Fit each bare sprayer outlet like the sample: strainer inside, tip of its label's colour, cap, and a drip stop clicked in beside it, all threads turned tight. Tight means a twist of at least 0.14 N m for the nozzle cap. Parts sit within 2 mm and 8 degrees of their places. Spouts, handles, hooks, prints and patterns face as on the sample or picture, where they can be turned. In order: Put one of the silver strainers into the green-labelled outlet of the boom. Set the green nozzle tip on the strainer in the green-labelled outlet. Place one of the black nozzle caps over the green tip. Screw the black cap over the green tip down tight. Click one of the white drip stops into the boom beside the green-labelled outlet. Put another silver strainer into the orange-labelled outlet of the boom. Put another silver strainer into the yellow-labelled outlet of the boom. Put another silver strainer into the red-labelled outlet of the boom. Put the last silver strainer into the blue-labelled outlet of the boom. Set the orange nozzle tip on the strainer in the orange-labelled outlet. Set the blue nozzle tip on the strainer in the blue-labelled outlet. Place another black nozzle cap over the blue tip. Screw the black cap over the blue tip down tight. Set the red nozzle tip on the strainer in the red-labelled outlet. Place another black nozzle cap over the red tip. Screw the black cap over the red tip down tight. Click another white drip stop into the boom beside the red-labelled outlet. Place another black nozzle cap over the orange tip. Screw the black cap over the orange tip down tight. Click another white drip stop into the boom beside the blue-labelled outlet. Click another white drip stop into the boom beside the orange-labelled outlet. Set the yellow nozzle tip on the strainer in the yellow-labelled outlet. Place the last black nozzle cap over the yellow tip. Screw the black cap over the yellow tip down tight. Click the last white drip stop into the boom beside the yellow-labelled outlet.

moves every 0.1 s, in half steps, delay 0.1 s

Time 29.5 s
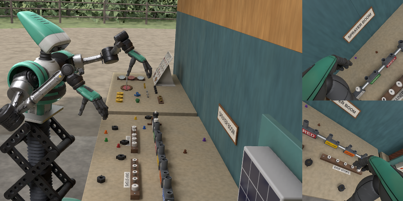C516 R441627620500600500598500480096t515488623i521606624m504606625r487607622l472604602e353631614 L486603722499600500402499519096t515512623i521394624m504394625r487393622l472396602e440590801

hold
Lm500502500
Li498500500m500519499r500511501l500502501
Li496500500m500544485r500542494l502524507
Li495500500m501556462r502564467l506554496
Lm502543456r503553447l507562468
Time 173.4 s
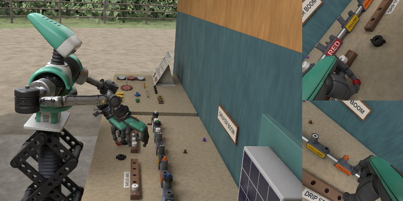C516 R492651599500600500600500505029t515516624i515577625m506543574r490540566l479539559e385601579 L464687690500600500410500543001t515465624i516442626m506456568r490460560l479461554e440641787

L547422499e522458493
L568424499
L586434499500498500500m500499498r499499499l500499499
L595446499
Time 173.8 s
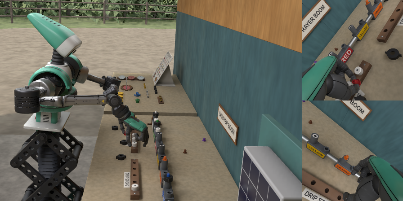C516 R492651599500600500600500505029t515516624i515577625m506543574r490540566l479539559e385601579 L476671690500600500409500542001t515465624i516442626m507456566r491459559l479460553e444634786

L602458500500498500500
L605468500500496500500r500499499
L605476500e517474469
L602484500e515474468
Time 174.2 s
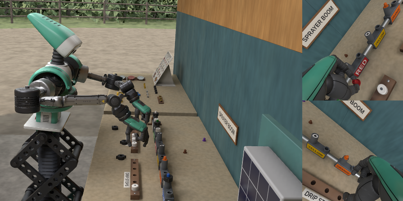C516 R492651599500600500600500505029t515516624i515577625m506543574r490540566l479539559e385601579 L497663690499600500408499540002t515465624i516442626m507455564r490458558l478459552e448628781

L594492500500498497500
L579498501
L557502500
L537504501500498497500
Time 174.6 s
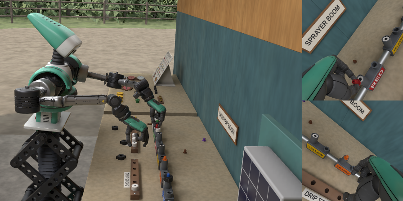C516 R492651599500600500600500505029t515516624i515577625m506543574r490540566l479539559e385601579 L515662690499600500408499539002t515465624i516442626m507455564r490458557l478459552e451624774

L518504500
hold
L500500500500500500500
hold
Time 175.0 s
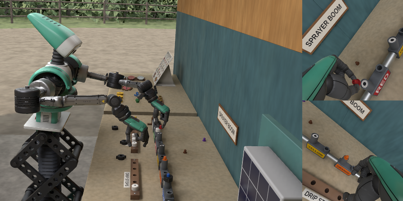C516 R492651599500600500600500505029t515516624i515577625m506543574r490540566l479539559e385601579 L519662690500600500408500538002t515465625i516442626m507455564r490458557l478459552e451624771

hold
hold
L497502497497500500500
L496506496493500499500
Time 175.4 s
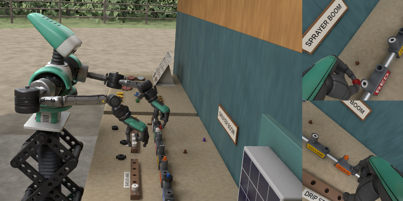C516 R492651599500600500600500505029t515516624i515577625m506543574r490540566l479539559e385601579 L519662690500600500408500538002t515465625i516442626m507455564r490458557l478459552e451624771

L496508496492500500500
L496510496492500500500
L496510496
L497510497496500499500
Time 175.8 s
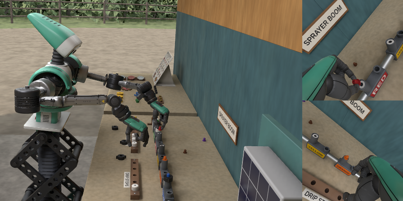C516 R492651599500600500600500505029t515516624i515577625m506543574r490540566l479539559e385601579 L518664688500600494408502538002t515465625i516442626m507455564r490458557l478459552e450626773

L497510497
L499510499
L500510500
L500510500
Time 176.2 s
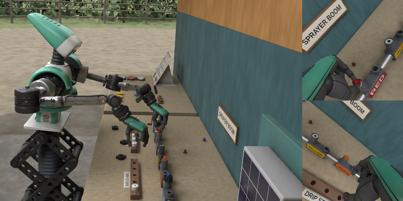C516 R492651599500600500600500505029t515516624i515577625m506543574r490540566l479539559e385601579 L518666688501600493408503538002t515465625i516442626m507455564r490458557l478459552e450628773

L500510500
L500508500
L499506501
hold
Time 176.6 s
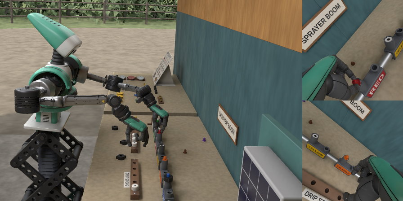C516 R492651599500600500600500505029t515516624i515577625m506543574r490540566l479539559e385601579 L518668688501600493408503538002t515466625i516442626m507455564r490458557l478459552e450629773

hold
R497494513500496500500 Lt501494498i501506498
R492488527500492500500 L500500500t500498500i500502500
R486486552500488500500 L500500500499500501500t500501500i500499500
